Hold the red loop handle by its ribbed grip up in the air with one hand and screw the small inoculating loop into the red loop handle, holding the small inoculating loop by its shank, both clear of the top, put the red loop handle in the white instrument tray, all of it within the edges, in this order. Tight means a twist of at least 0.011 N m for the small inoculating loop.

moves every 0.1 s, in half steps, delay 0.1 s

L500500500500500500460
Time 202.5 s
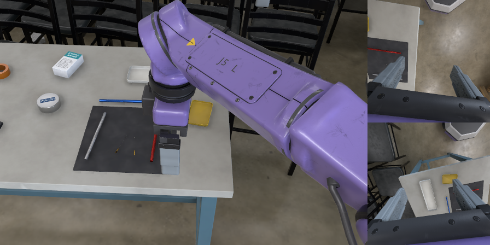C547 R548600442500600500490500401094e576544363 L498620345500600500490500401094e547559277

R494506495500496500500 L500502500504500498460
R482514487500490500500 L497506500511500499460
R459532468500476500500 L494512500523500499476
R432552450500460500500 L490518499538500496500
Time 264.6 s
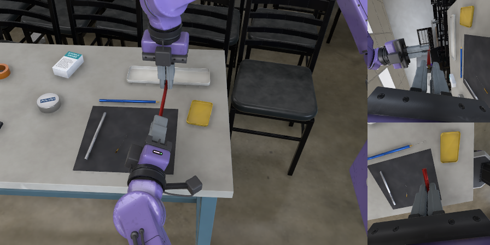C547 R493638407500600500599500489006e574563420 L490637377511500599478597502013e521626247

L500500500487500343500
L500498500486500345500
L500500500486500345500e495464509
L500500500486500345500
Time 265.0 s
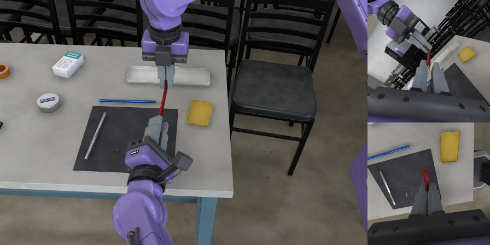C547 R493638407500600500599500489006e574563420 L490637377511500599570571492013e520617248

L500500500487500343500
L500498500487500343500
L501500499486500342500
L500500500486500342500
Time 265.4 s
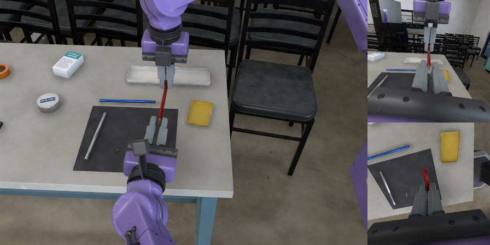C547 R493638407500600500599500489006e574563420 L490637377511500599599500489013e519613250

L500500500484500344500
L500500500486498345500
L500500500486498345500
L503500500487498343500
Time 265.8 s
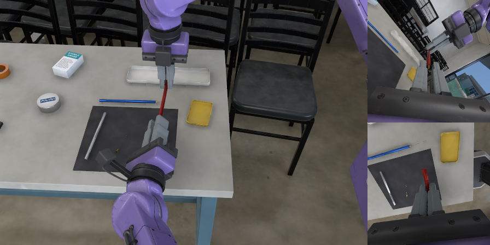C547 R493638407500600500599500489006e574563420 L490637377511500599562422494013e519607252

L500498500487500343500
L500500500489500369500
L499498499493500418500
L500500500496500462487
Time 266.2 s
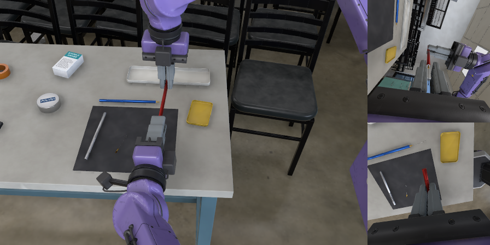C547 R493638407500600500599500489006e574563420 L490637377510500599484401502013e520603254

hold
hold
hold
L500500500502500528500
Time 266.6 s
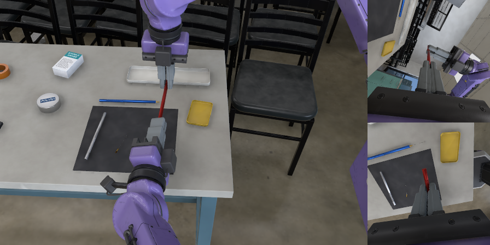C547 R493638407500600500599500489006e574563420 L490637377510500599475403503002e520603254

L500500500506500575500
L500500500509500618500
L500500500514500644500
L500500500514500652500
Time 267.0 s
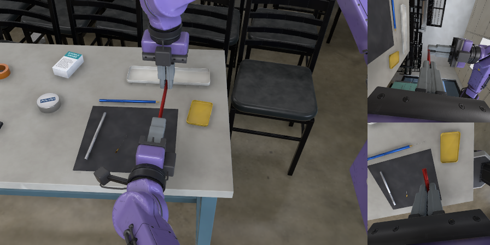C547 R493638407500600500599500489006e574563420 L490637377510501599518402499002e519604253

L500500500514500655500
L500500500513500657500
L500500500514500658500
L500500500514502658500
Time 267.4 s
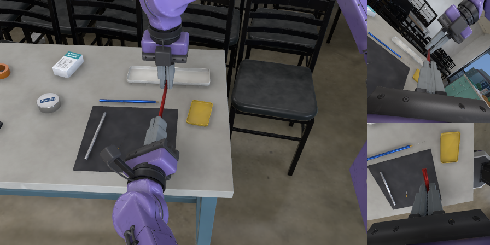C547 R493638407500600500599500489006e574563420 L490637377510501599587452491002e519608251

L500500500514502658500
L500500500513500657500
L500500500513500657500
L500500500514500655500
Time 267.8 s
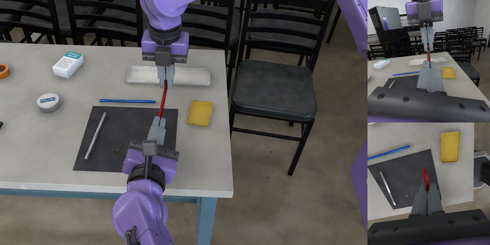C547 R493638407500600500599500489006e574563420 L490637377511500599592539490002e519614250

L500500500513500657500
L500500500513500657500
L500500500513500657500
L500500500513502657500
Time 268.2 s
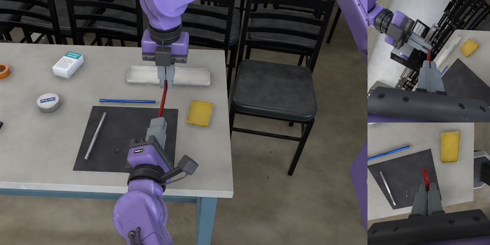C547 R493638407500600500599500489006e574563420 L490637377510501599527596497002e520620248

L500500500513502657500
L500500500514502658500e511550499
L500500500516500656500
L500500500514500655500
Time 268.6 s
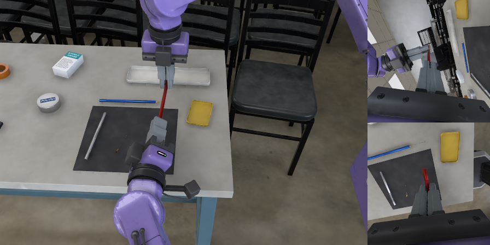C547 R493638407500600500599500489006e574563420 L490637377511501599442581506002e521627247

L500498500514500655500
L500500500513500657500
L500500500513500657500
L500500500514500655500
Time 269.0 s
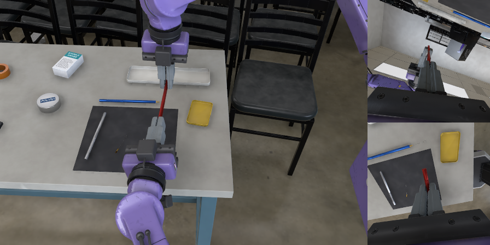C547 R493638407500600500599500489006e574563420 L490637377511501599401505511002e523634248

L500500500514500655500
L500500500516500656500
L500500500514500658500e524550519
L500500500511500631500
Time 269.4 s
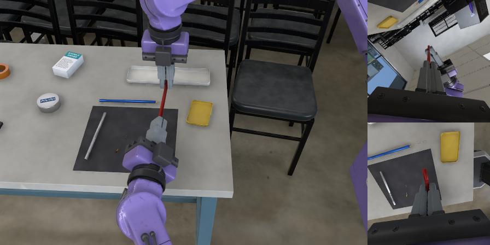C547 R493638407500600500599500489006e574563420 L490637377511500599443418506002e527643250

L500500500507500582500
hold
hold
hold
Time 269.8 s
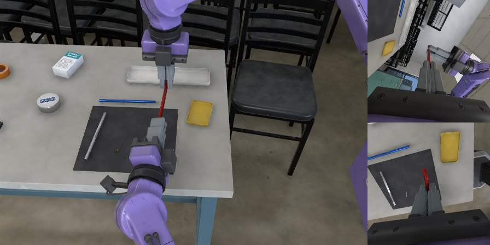C547 R493638407500600500599500489006e574563420 L490637377511500599476403503002e529647252

hold
L500500500500500500511
hold
hold
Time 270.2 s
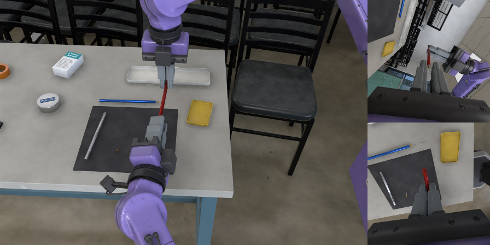C547 R493638407500600500599500489006e574563420 L490637377511500599476403503013e529647252

hold
L500498500500500492500
L500498500496500451500
L501500499490500403500
L501500499488500366500
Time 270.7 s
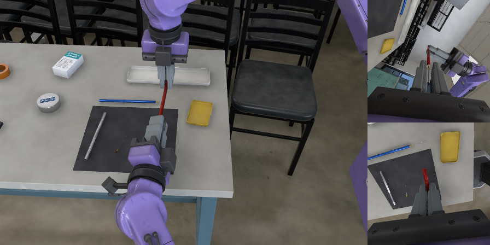C547 R493638407500600500599500489006e574563420 L490637377511500599463407504013e529646252

L501500499486500351500
L500500500486500345500e482458487
L500500500486500345500
L500500500487500343500
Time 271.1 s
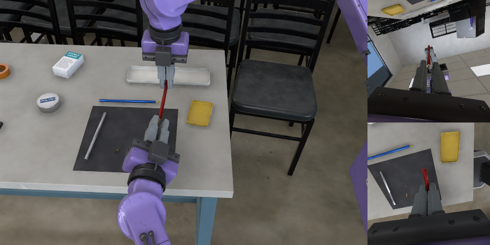C547 R493638407500600500599500489006e574563420 L490637377511500599406466510013e525639249

L499500499486500345500
L499500499484500344500
L499500499484500344500
L500500500487500343500
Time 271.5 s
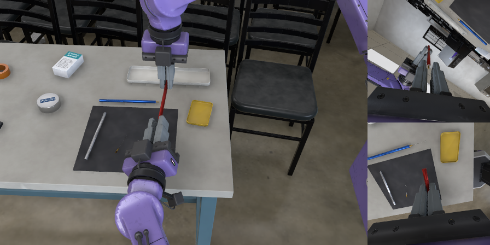C547 R493638407500600500599500489006e574563420 L490637377511500599416553509013e523632248

L500500500487500343500
L500500500486500345500
L500500500486500345500
L501500499486500345500
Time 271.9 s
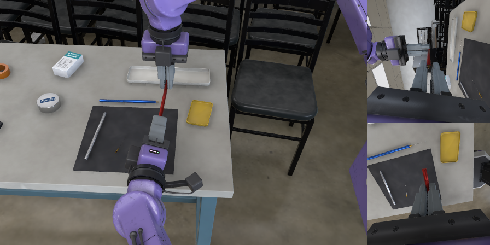C547 R493638407500600500599500489006e574563420 L490637377511500599489599501013e521625248

L501500499486500345500
L501498499487500343500
L500500500487498343500
L500500500486498345500e497468506
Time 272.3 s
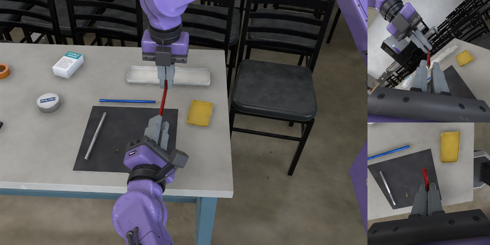C547 R493638407500600500599500489006e574563420 L490637377511500599570571492013e520618248

L500500500486500345500
L500500500486500345500
L500500500486500342500
L500498500487500343500
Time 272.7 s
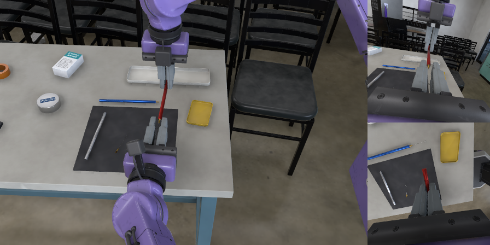C547 R493638407500600500599500489006e574563420 L490637377511500599599490489013e519612250

L500500500487500343500
L500500500486500345500
L500500500484500344500
L500498500484500344500
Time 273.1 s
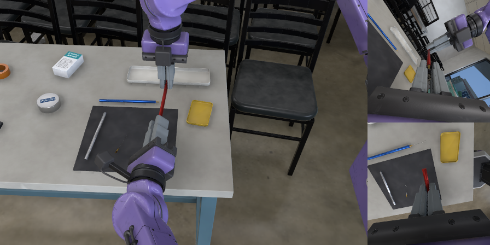C547 R493638407500600500599500489006e574563420 L490637377511500599553416494013e519607252

L500500500486498351500
L500500500490498394500
L500500500495500442495
hold
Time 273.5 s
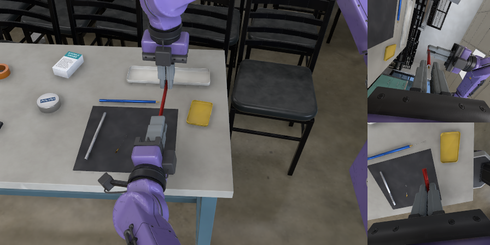C547 R493638407500600500599500489006e574563420 L490637377510500599481402502013e520603254

L500500500500500494500
L500500500499500499497
hold
L501500499500500500500
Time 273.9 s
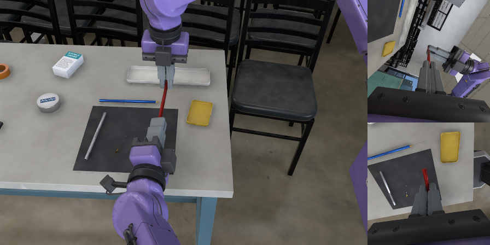C547 R493638407500600500599500489006e574563420 L490637377511500599476403503002e520602254

L501500499500500508500
L501500499505500548500
L500500500508500596504
L500500500511500631500
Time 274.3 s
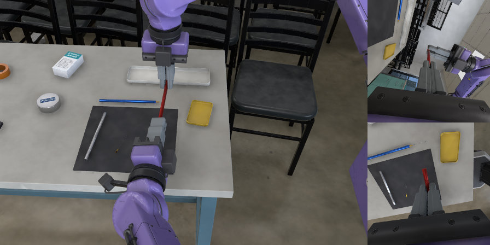C547 R493638407500600500599500490006e574563420 L490637377511500599489401502002e520603254

L500500500514500647500
L500500500514502649500
L500500500514500652500
R501498499500500500500 L501500499514500652500
